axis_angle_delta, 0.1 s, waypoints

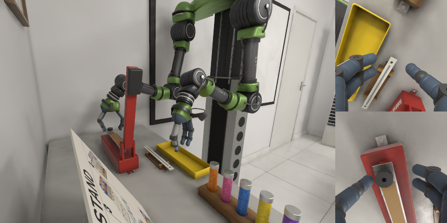R 566 -148 899, -1 0 -100, -99 13 1, 57, tips 0 -35 145, 12 39 146, -12 39 146. L 423 236 928, -1 0 -100, 92 39 -1, 42, tips 0 30 146, 12 -29 147, -12 -29 147. Base. Camera 764 662 1176, -53 -81 -23, -84 54 2

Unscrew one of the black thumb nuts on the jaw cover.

right position: 0.0 -0.2 0.0; rotation: 0.54 -0.81 0.21 0.9; gripper: 6.1; thumb: 0.0 -0.4 0.0; index: 0.0 0.0 0.0; middle: 0.0 0.0 0.0
left position: -0.1 0.0 0.1; rotation: -0.38 -0.43 0.82 0.8; gripper: 4.2; thumb: 0.0 0.0 0.0; index: 0.0 -0.1 0.0; middle: 0.0 -0.1 0.0
base: 0.0 0.0 0.0
